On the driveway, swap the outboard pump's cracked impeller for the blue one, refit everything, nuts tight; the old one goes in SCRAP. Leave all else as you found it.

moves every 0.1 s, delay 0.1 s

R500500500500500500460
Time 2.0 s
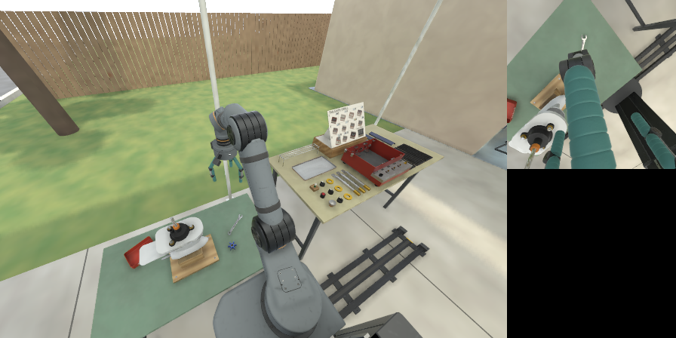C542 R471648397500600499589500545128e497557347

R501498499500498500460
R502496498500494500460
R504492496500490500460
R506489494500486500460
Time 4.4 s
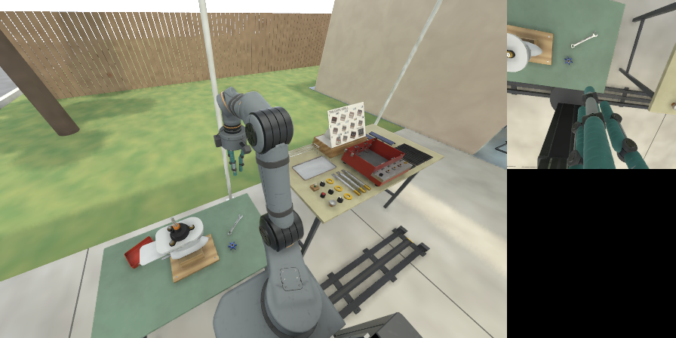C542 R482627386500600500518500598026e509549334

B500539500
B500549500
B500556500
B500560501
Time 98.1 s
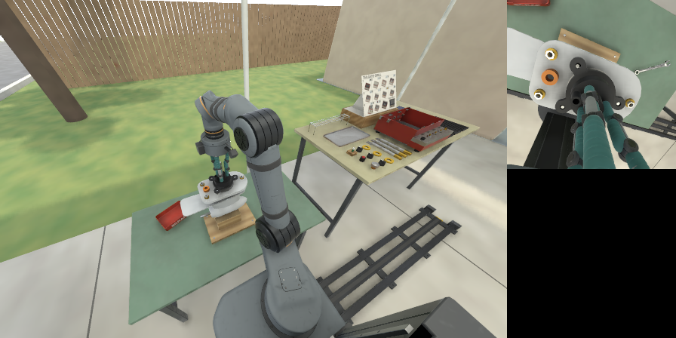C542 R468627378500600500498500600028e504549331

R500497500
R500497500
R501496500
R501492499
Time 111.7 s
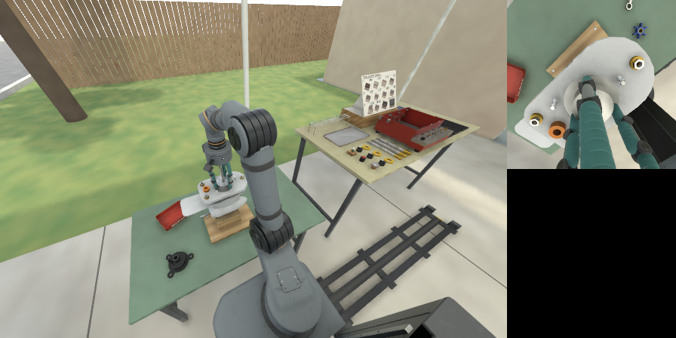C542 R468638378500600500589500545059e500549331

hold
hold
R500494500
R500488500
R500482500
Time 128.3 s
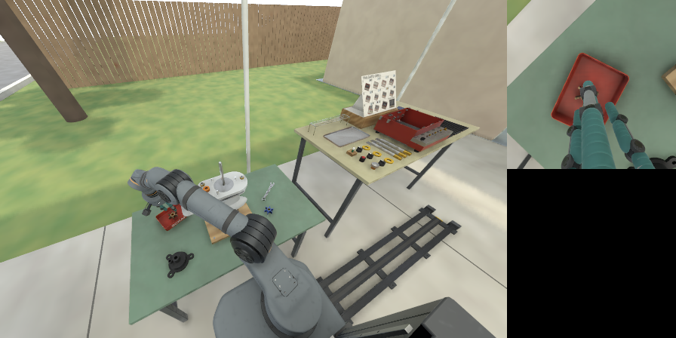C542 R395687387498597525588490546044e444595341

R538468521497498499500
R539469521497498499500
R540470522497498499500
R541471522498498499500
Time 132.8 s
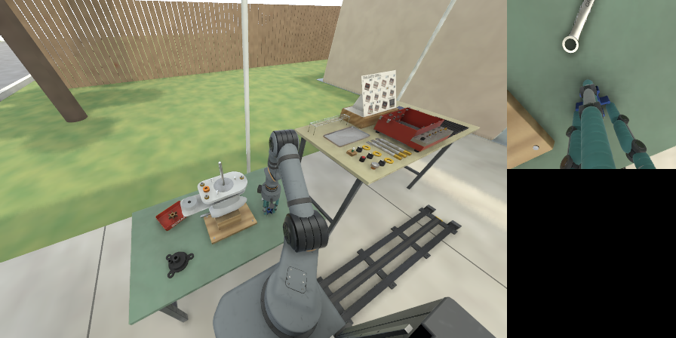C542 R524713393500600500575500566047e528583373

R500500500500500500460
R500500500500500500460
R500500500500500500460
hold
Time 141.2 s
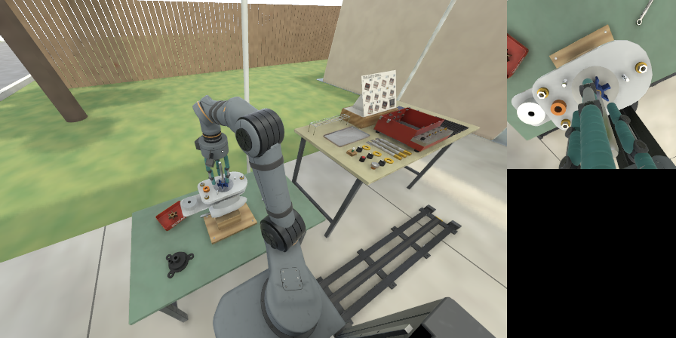C542 R464631376500600500578500563051e503550333

R469500484500508500500
R459500480500506500500
R455501477500506500500
R454504477500507500500
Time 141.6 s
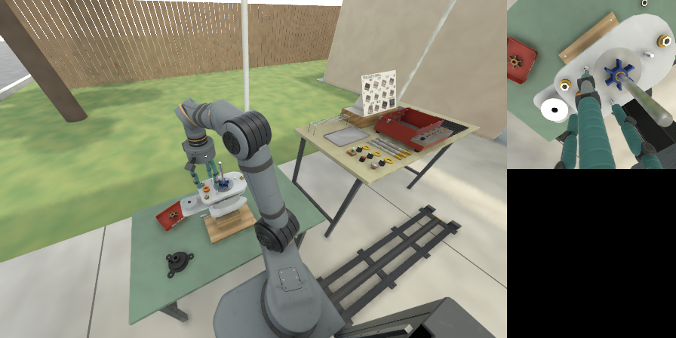C542 R447631368501600500586499551074e492551331

R457509478500507501500
R469521484500504501500
R482530491
R493526497500500501500
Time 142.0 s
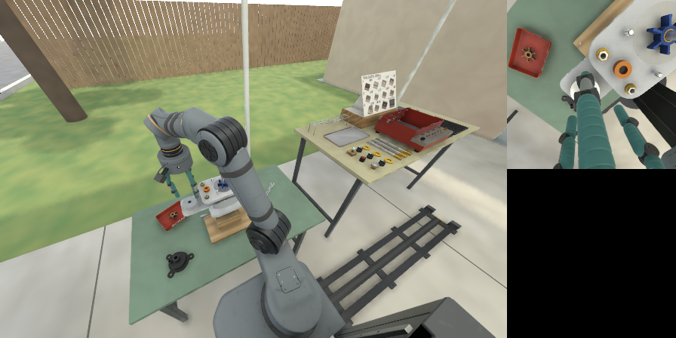C542 R433639360501600500589499545074e481554330

R499517500
R501508500
hold
hold
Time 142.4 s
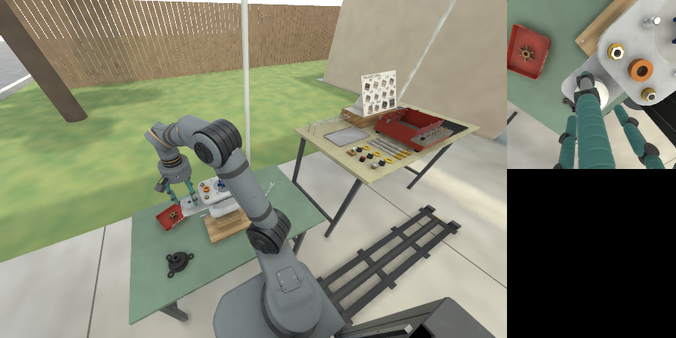C542 R432644360500600500589500545075e481555330

R501504501
R501509501
R500514500
R500516500
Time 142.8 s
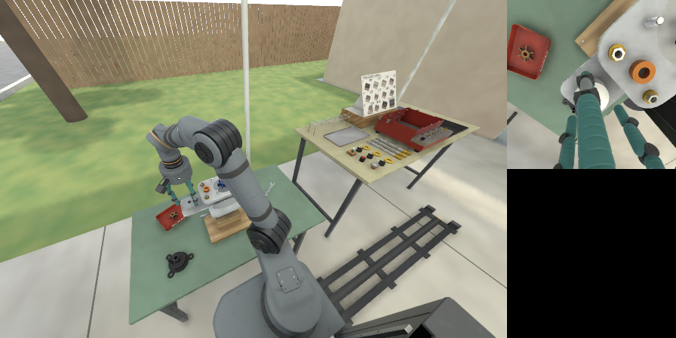C542 R432646360500600500589500545075e480556331

R500514500e500506505
R500510501e501505504
hold
R500501500
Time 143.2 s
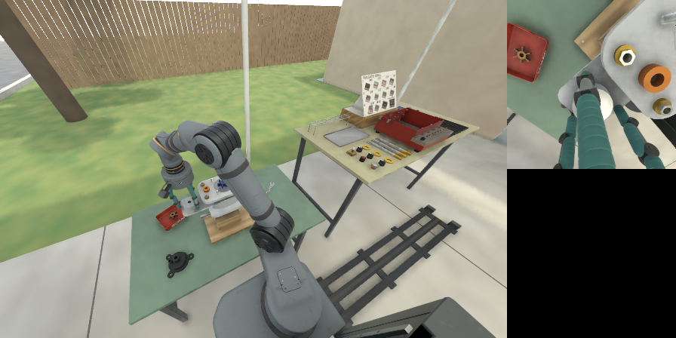C542 R432652360500600500589500545075e480557332

R500500499
hold
R500500500500501500460
R500500500500500500460
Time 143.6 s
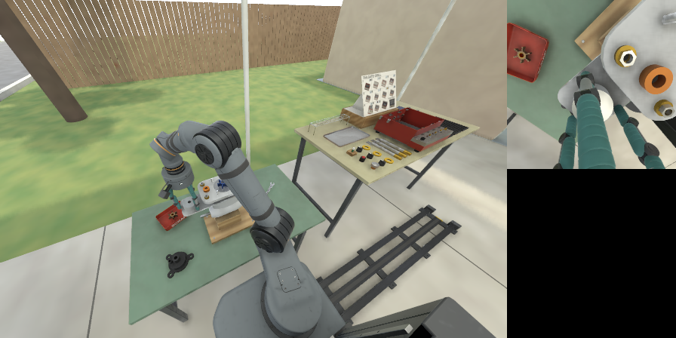C542 R432652360500600500589500545075e480557332

R500500500500500500460
R500500500500500500460
R500500500500500500460
R500500500500500500490
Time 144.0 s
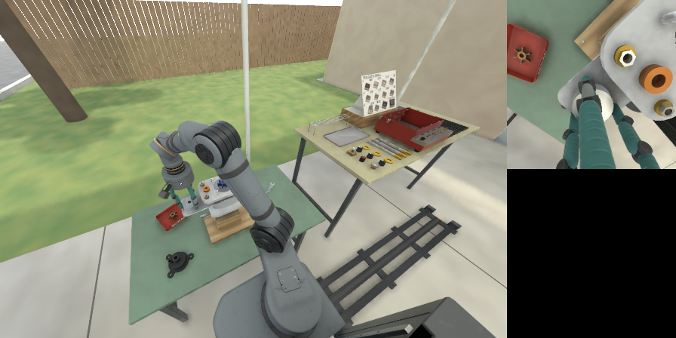C542 R432652360500600500589500545059e480557332

R500500500500500500490
R500500500500500500490
hold
hold
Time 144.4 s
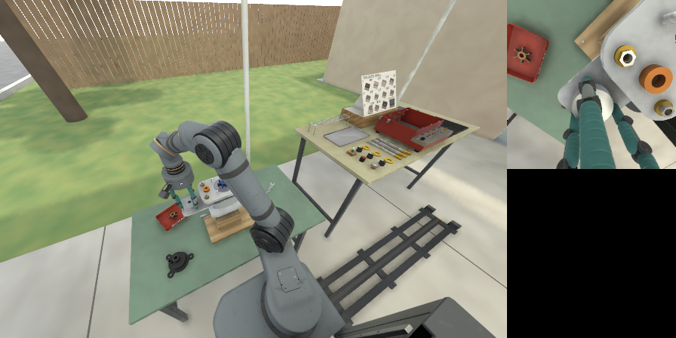C542 R432652360500600500589500545059e480557332

hold
hold
R500494500
R500487500
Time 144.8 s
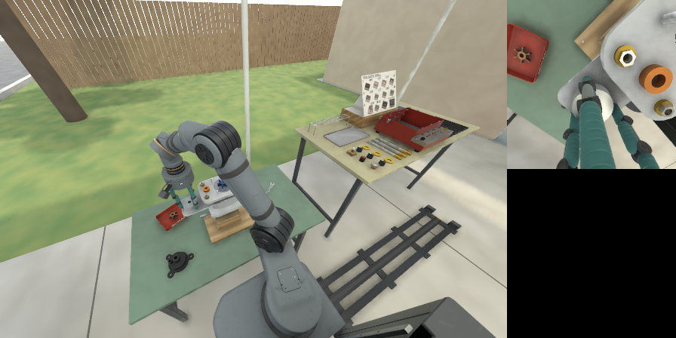C542 R432652360500600500590500545058e480557332

R500475500
R500464500
R501455500
R503451501
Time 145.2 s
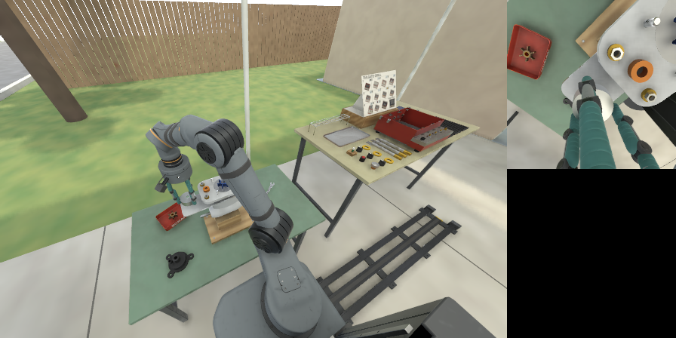C542 R432639360500600500590500545058e483554330

R505449502
R508450504
R514453507
R521456510
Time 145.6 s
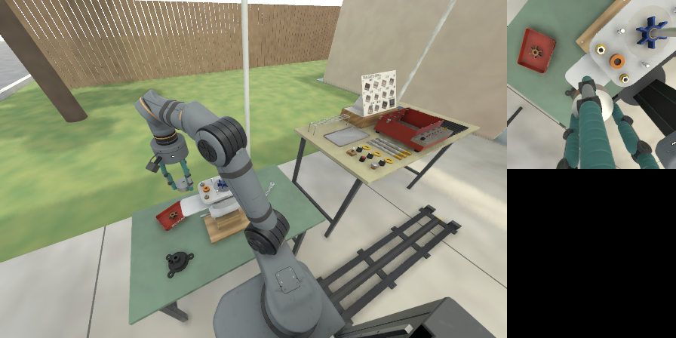C542 R435617362499600500589501545058e484552329

R529463515
R536472518
R542483521
R545492523
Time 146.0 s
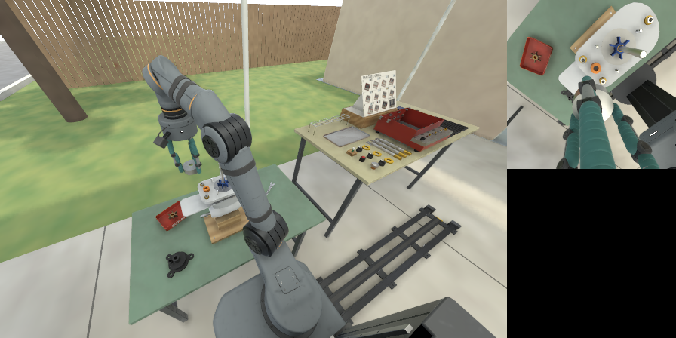C542 R448602368499600500589501545058e490551331

R545501523
R541509521
R526518513
R510523505
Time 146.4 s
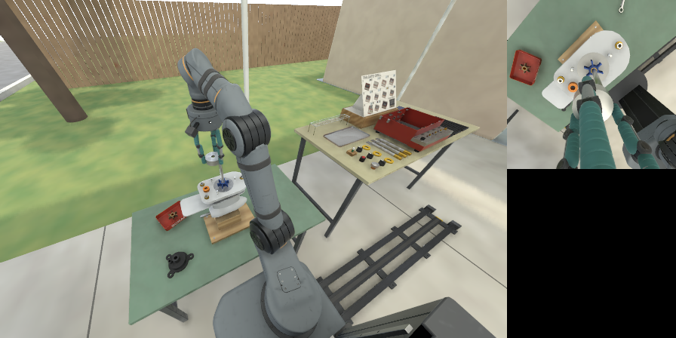C542 R467605378499600499590501545058e500550333

R501520501
R499512500
R500508500
R500507500
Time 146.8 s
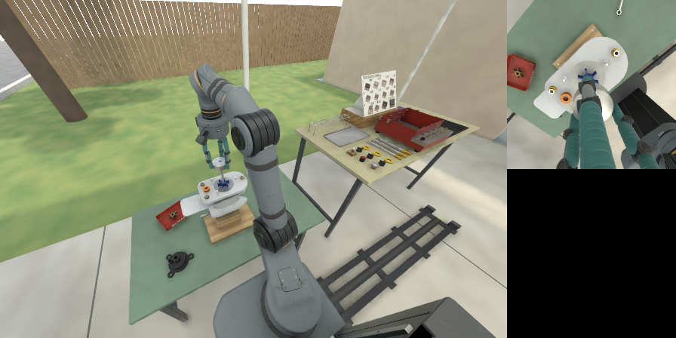C542 R468611378500600500590500545058e502549332

hold
hold
hold
R500506500
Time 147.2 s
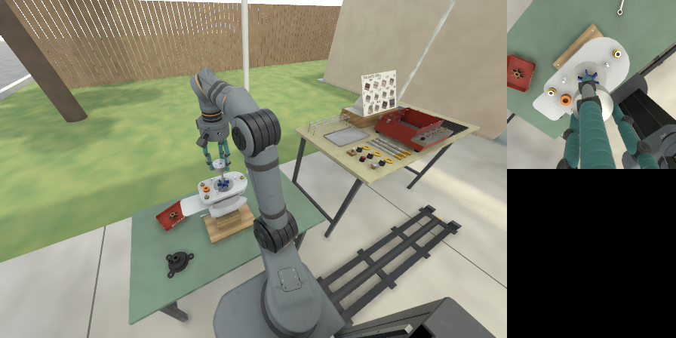C542 R468612378500600500590500545058e503549332

R500514500
R500524500
R500531500
R500533500
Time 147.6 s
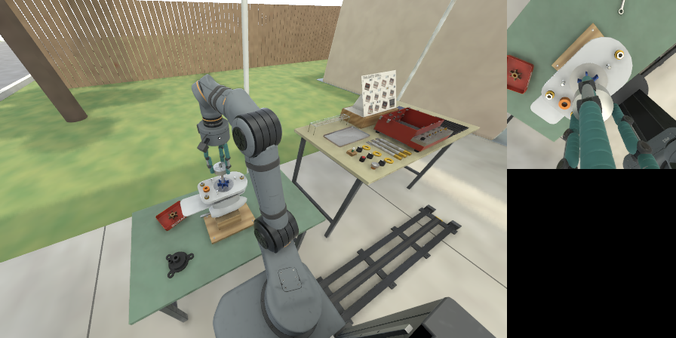C542 R468620378500600500589500545058e503549331

R500532500
R500524500
R500517500
R500513499
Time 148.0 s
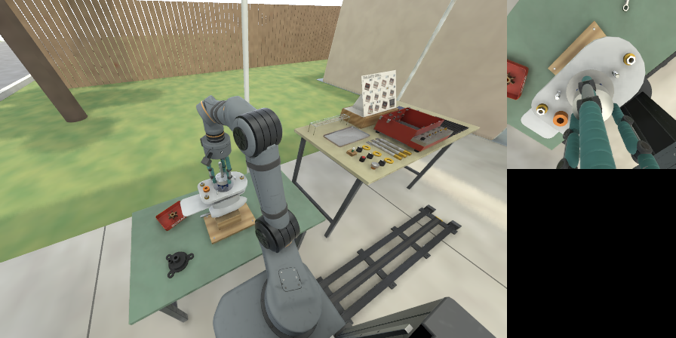C542 R468633378500600500590500545058e503549332

R500512500
R500510500e502502504
R500509500
hold
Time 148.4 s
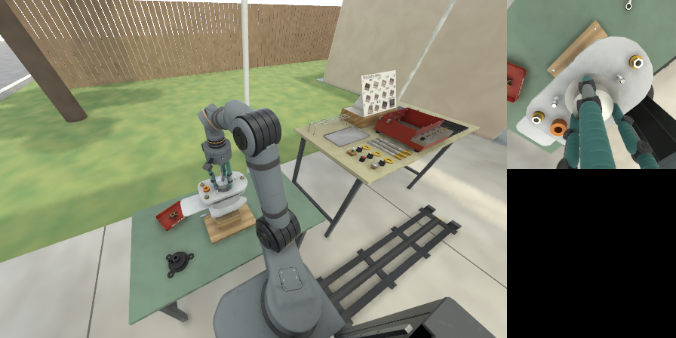C542 R468638378500600500590500545058e504550333

hold
hold
R500500500
hold
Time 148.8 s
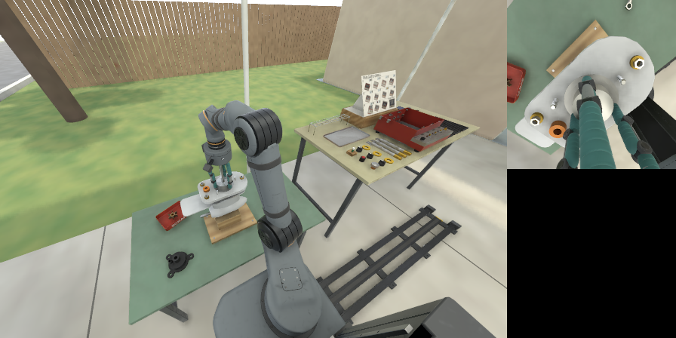C542 R468638378500600500590500545058e504550333

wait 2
R500500501500500500516
hold
R500500500
hold
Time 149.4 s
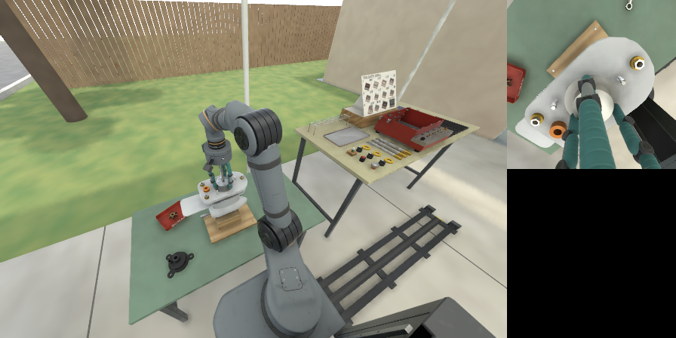C542 R468638378500600500590500545070e504550333

hold
hold
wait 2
R500495500
R498489499
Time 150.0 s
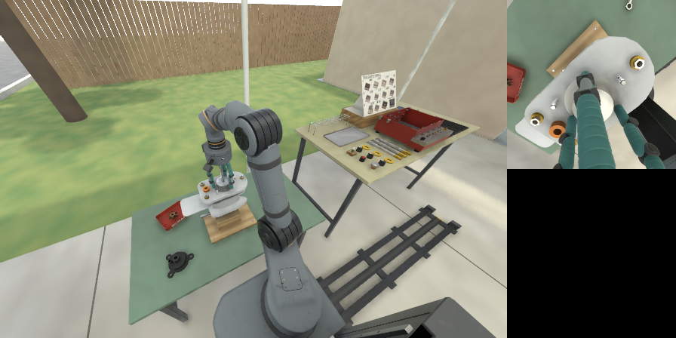C542 R468637378500600500590500545075e504550333

R490483495
R479480489
R467485482
R458492476500499500500
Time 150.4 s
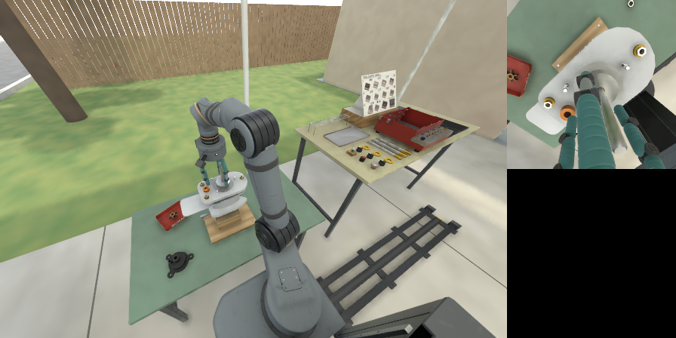C542 R457630372500600500589500545075e499549331

R456494471500493500500
R459493467500486500500
R461494466500482500500
R464499466500482500500
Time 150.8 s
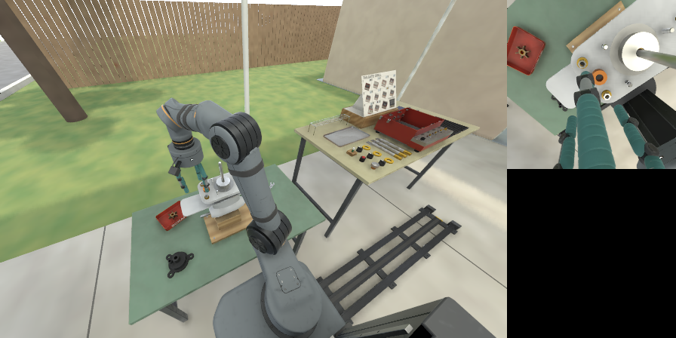C542 R439627358500600500578500562075e489550326

R468509466500483500500
R471519466499482500500
R476527469499482500500
R480533472500482501500
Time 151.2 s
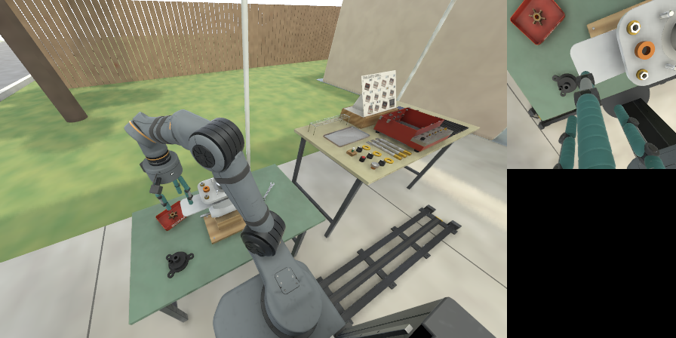C542 R428635345501600500561499579075e481551321

R483538473500482501500
R485542474500483501500
R485544476500483501500
R486545478499483501469
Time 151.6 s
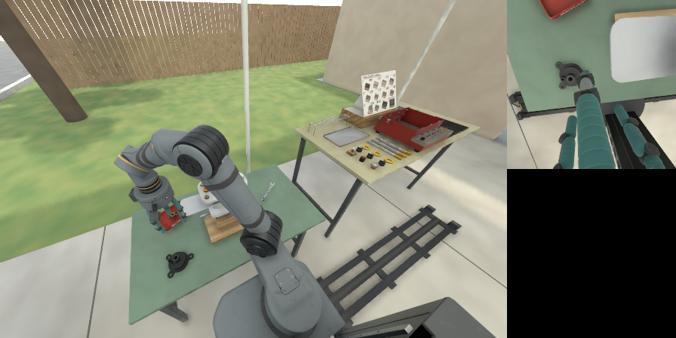C542 R421653334501600501538499593075e472554319

R488547480499482501500
R488549482500482501500
R489549486500483501500
R491550489500484501500
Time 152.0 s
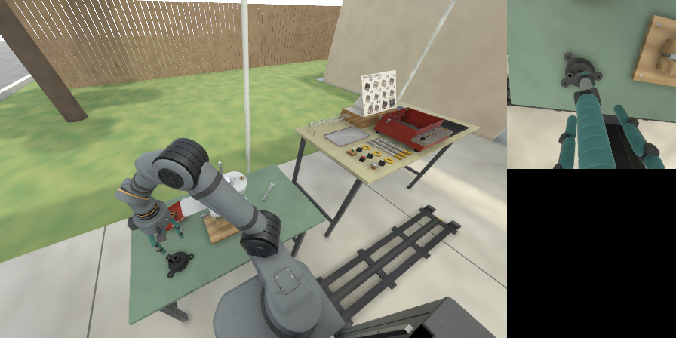C542 R416674326501600500512500599075e460562317

R493547492500488501500
R495541495500493501500
R497529498500496501500
R499518500
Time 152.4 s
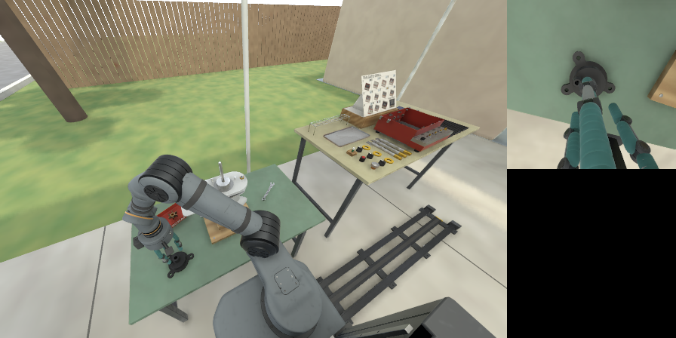C542 R414693323501600500498500600043e451572317

R500508501
hold
hold
R500506500
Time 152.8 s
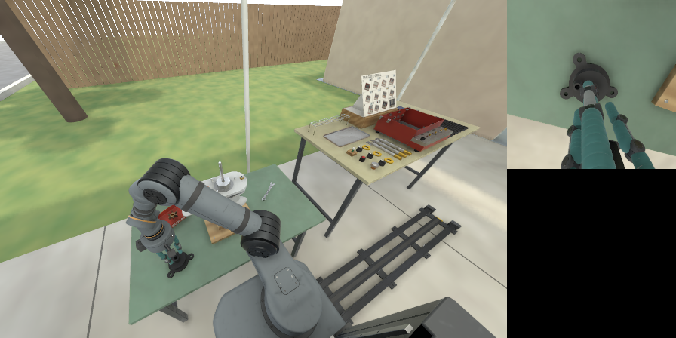C542 R414694323500600500498500600044e450574318

R500514500
R500521501
R500525501e493519503
R500522500
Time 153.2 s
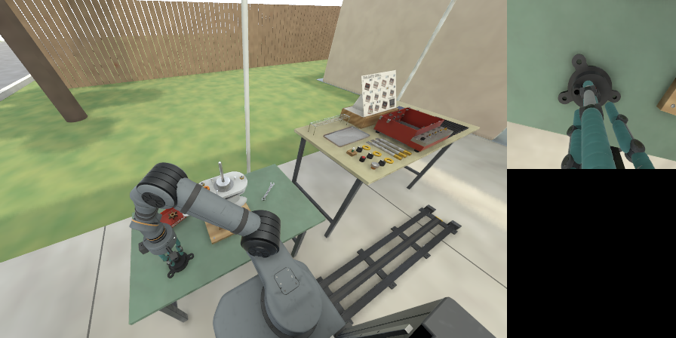C542 R414703323500600500498500600044e447580319

R500514500
R500506500
hold
hold
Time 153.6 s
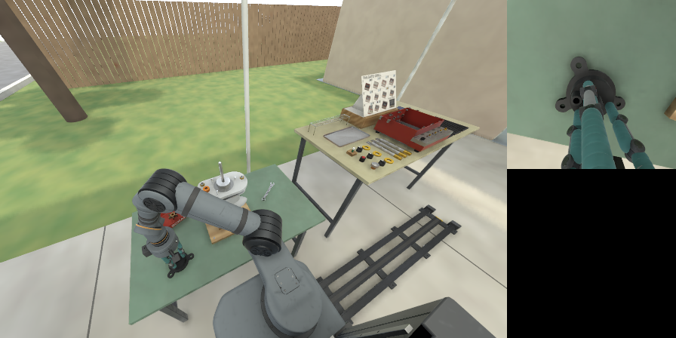C542 R414706323500600500498500600044e445583319

hold
R500501500500500500460
R500501500500500500460
R500500500500501500460
R500499500500501500461
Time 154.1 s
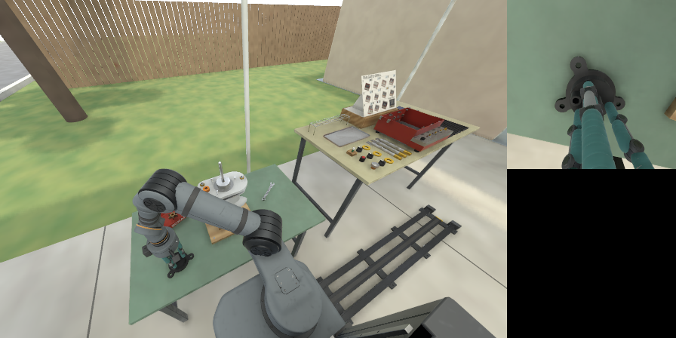C542 R414707323500600500499500600031e445583319

hold
hold
hold
hold
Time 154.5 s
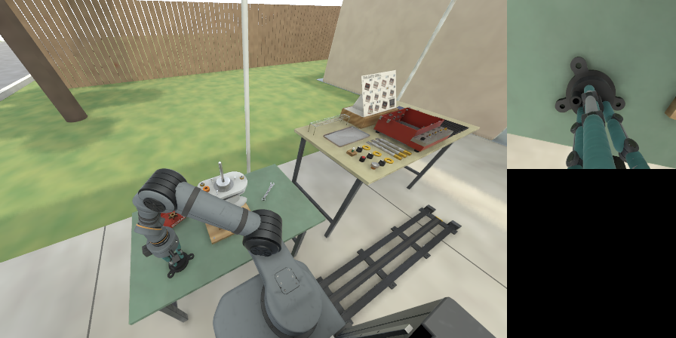C542 R414706323500600500499500600029e445583319

hold
hold
hold
hold
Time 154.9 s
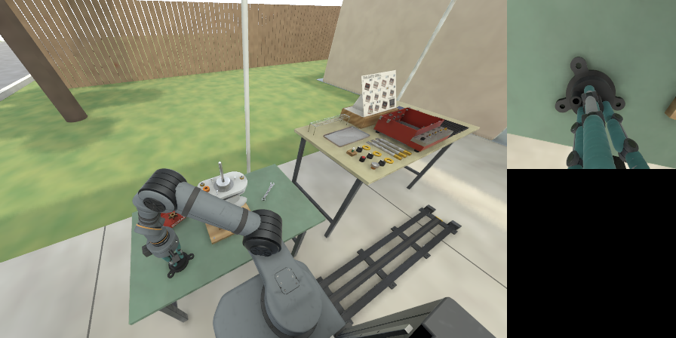C542 R414706323500600500499500600028e445583319

R500494500
R500486499
R501473498
R502461497
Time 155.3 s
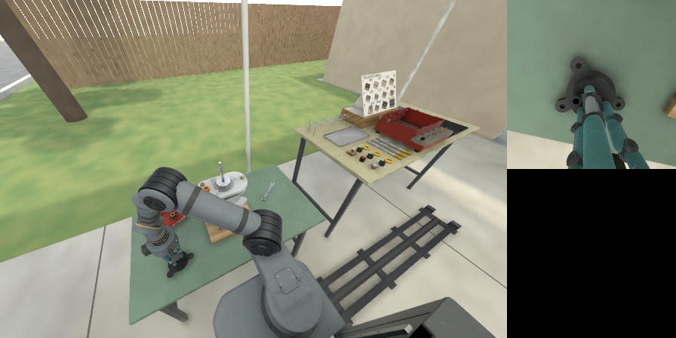C542 R414700323500600500499500600028e448578318

R504453495
R505450493500499499500
R505448491
R505448491
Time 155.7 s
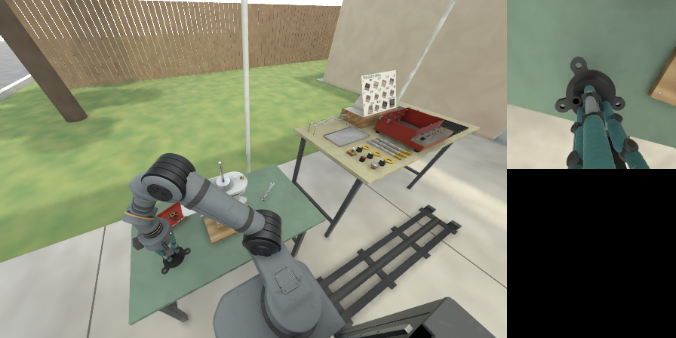C542 R416679320500600500498500600028e459564315

R507448492
R508448495
R510448499
R513449503
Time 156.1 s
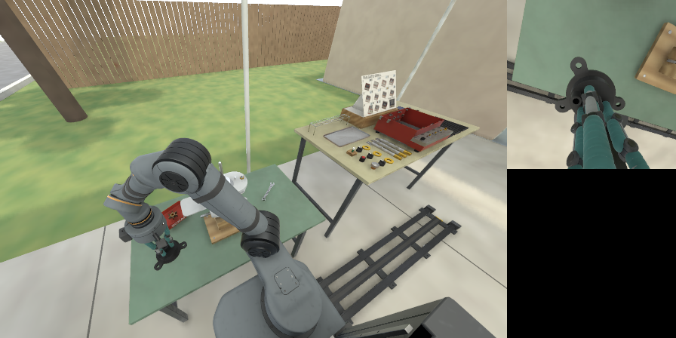C542 R419658318500600500498500600028e471554312

R516451508
R518452513
R520454517
R521456520500499499500
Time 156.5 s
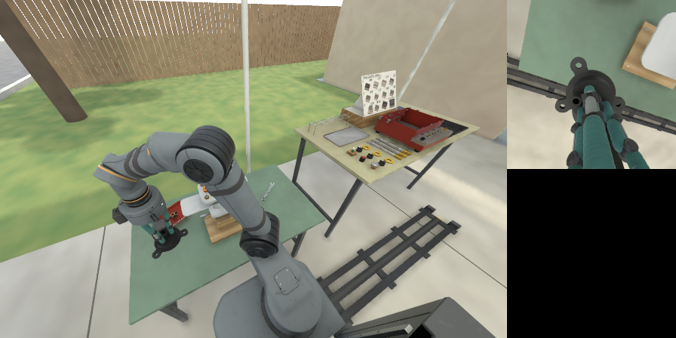C542 R426637322499600500498500600028e484548312

R522458523
R523460525
R524461527
R524462529
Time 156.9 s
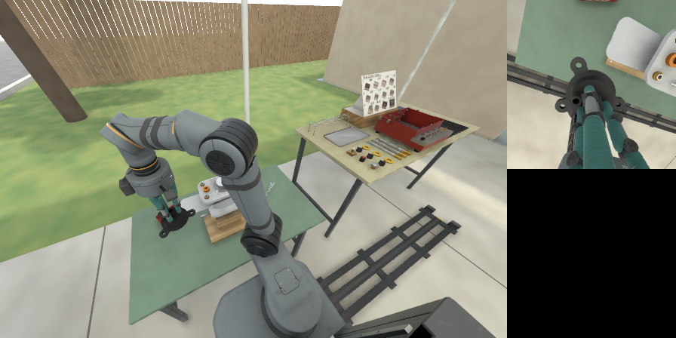C542 R437616333499600500497500600028e493546314

R525464531
R525465532
R526467533
R527470535
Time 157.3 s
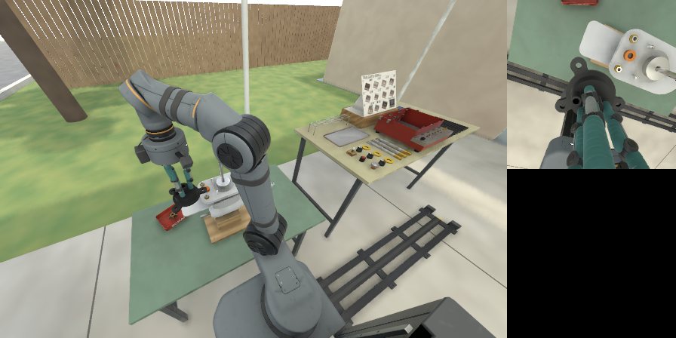C542 R448601347499600500497500600028e496547319

R527474538
R527479541
R527486544
R526496545
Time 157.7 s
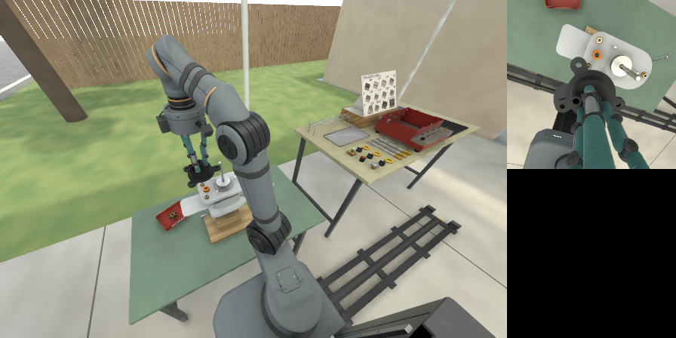C542 R458592361499600499497501600028e495549329

R524509542
R521520536501499499500
R512525521
R503525507
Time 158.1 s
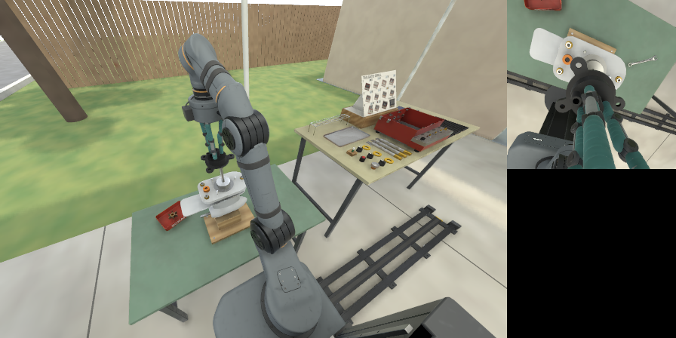C542 R468597377501600499496501600028e499551336

R498519500
R498512499e510499498
R499509500500501501500e508500500
R500508500
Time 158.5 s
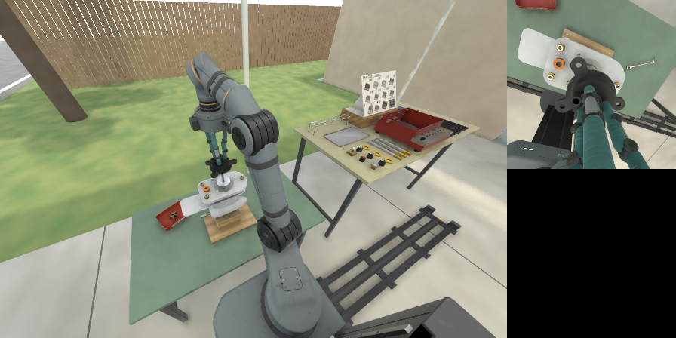C542 R468605378501600500496500600028e503551335

hold
hold
hold
R500505500
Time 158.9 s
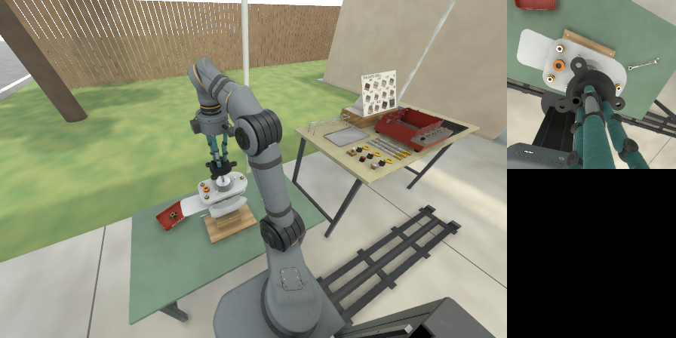C542 R468607378500600500497500600028e504551335

R500512500
R500520500
R500527500
R500530500
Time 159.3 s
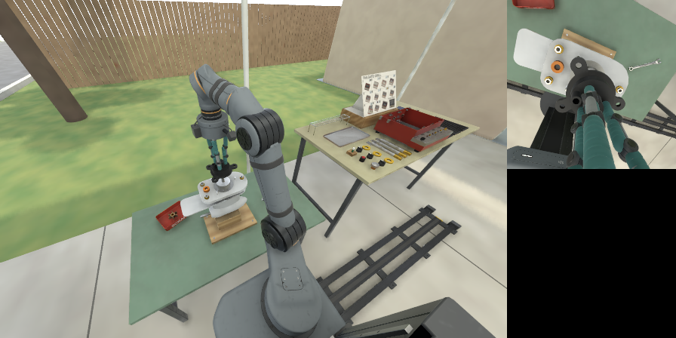C542 R468616378500600500497500600028e506550334

R500529500500499501500
R500523500
R501516500
R500512499
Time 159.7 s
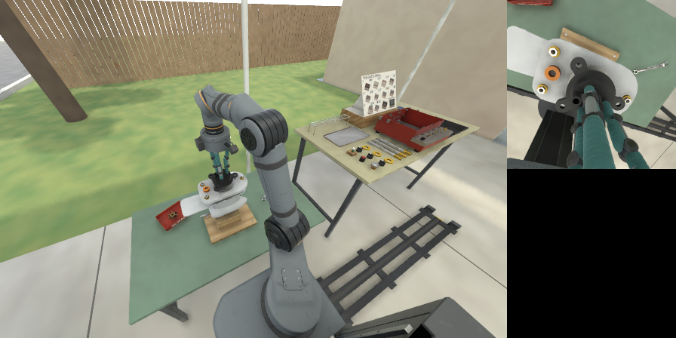C542 R468625378500600500496500600028e507550334

R500511500
R500513500
R500516500
R500515500
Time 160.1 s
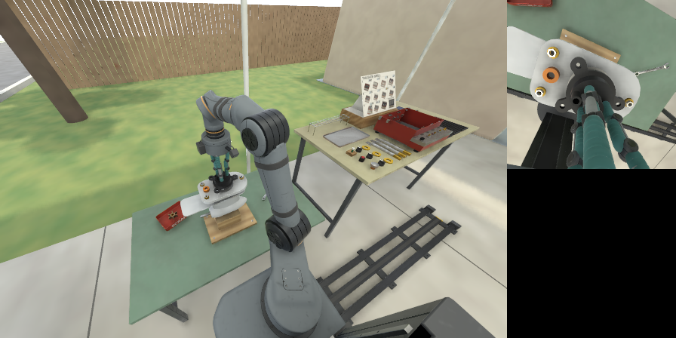C542 R467628379499600501496499600028e507550335

hold
R500510500
hold
R500511500
R500513500
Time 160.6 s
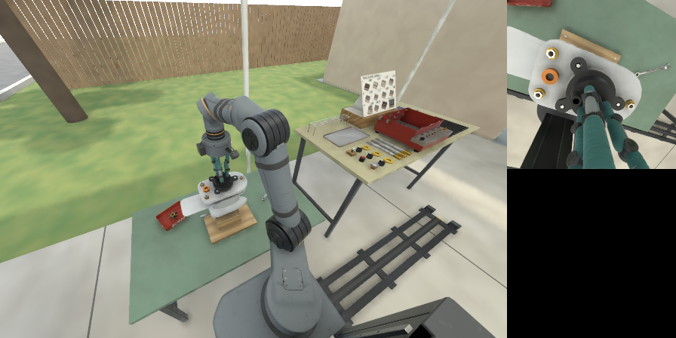C542 R468629379499600501496499600028e507550334

R500515500
R500517500
R500519500
R500519500
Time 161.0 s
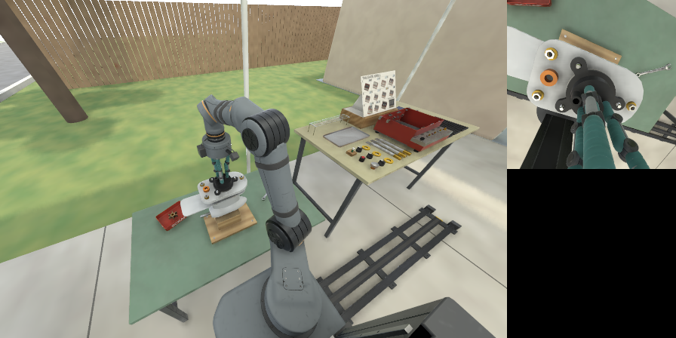C542 R467632379499600501496499600028e507551335

R500517500
R500516500
hold
hold
